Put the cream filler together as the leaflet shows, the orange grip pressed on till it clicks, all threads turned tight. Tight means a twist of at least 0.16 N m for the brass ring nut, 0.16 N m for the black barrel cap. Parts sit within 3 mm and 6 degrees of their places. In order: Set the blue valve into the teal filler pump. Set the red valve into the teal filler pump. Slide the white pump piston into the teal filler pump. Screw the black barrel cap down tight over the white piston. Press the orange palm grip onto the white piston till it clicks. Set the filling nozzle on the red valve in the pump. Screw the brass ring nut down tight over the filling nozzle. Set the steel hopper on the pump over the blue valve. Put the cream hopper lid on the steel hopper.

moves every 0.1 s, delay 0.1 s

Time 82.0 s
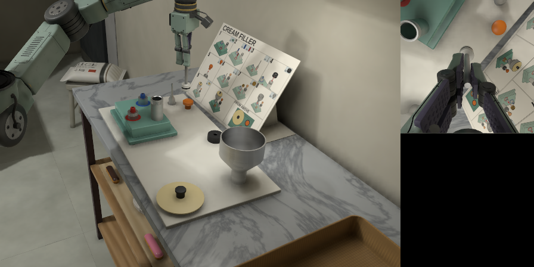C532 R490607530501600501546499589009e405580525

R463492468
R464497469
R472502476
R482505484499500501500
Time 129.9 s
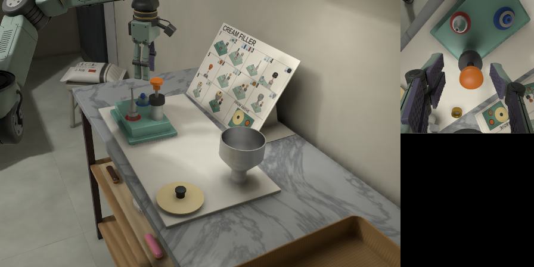C532 R472610513499600500522500598060e391577526

R556502497501481499500
R556503495501481499500
R556505493501482499500e555510487
R555507491501482499500e555514485
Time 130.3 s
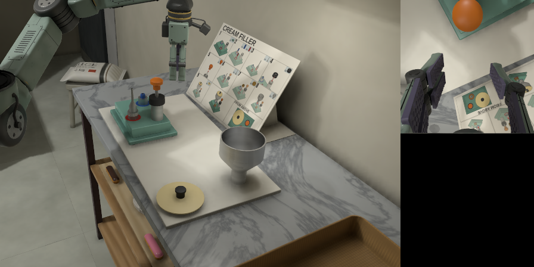C532 R496611512499600500495500600060e413577520

R553511487501482499500
R550513483501482499500
R547516478501482499500
R544521473500482499500
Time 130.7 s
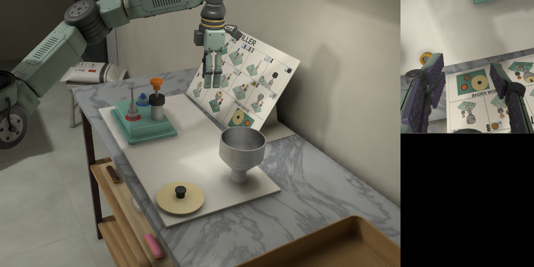C532 R517615506499600500469500595060e434581511

R536526469500482499500
R529532465501482499500
R520538465501482500500
R512543468500482500500
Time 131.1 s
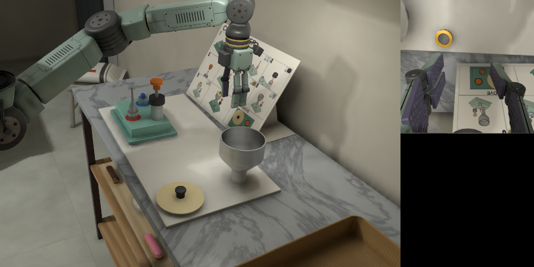C532 R531626493499600500445500584060e445586504

R505548477500482499500
R502551483500482499500
R500543491500485499500
R500530496500490500500
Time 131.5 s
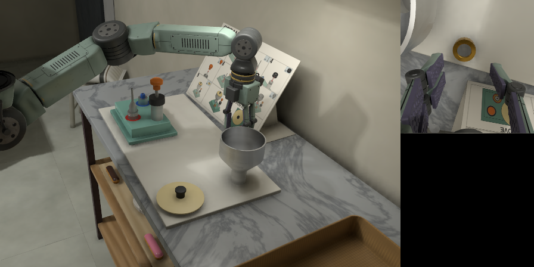C532 R533646484500600500426500567060e446592506

R500516499500495500500
R500506500
hold
hold
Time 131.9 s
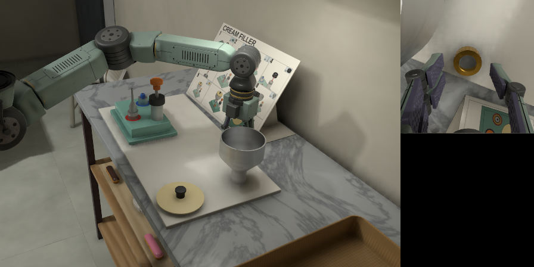C532 R533652483500600500421500562060e446594507

R500508500
R500516500
R500516500
R500511500
